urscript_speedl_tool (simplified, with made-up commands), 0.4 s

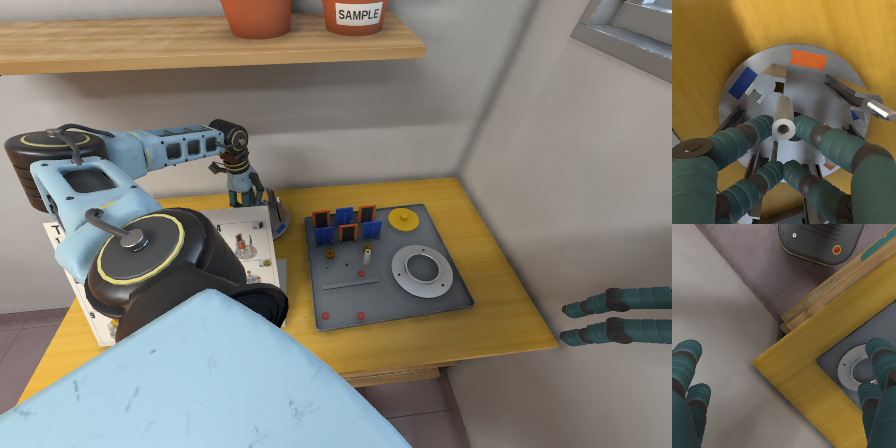R 331 307 74, 0 100 0, -85 0 53, 112, tips 19 -66 131, 19 66 131, -19 66 131, -19 -66 131. L -249 557 542, -1 100 -1, 32 1 95, 10, tips 19 13 131, 19 -13 131, -19 -6 129, -19 6 128. Base. Head 49 50. Camera 1468, 0 77 64, 100 0 0

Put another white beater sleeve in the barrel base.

right: speedl(in_tool([0.000, 0.000, 0.000, 0.00, 0.00, 0.00]), a=5)
right: rq_move(0)
right: set_thumb([0.000, 0.000, 0.000])
right: set_index([0.000, 0.000, 0.000])
right: set_middle([0.000, 0.000, 0.000])
right: set_ring([0.000, 0.000, 0.000])
left: speedl(in_tool([0.001, -0.001, 0.023, 0.00, 0.00, 0.00]), a=5)
left: rq_move(255)
left: set_thumb([0.000, 0.000, 0.000])
left: set_index([0.000, 0.000, 0.000])
left: set_middle([0.000, 0.000, 0.000])
left: set_ring([0.000, 0.000, 0.000])
set_base([0.000, 0.000, 0.000])
set_head([0.00, 0.00])
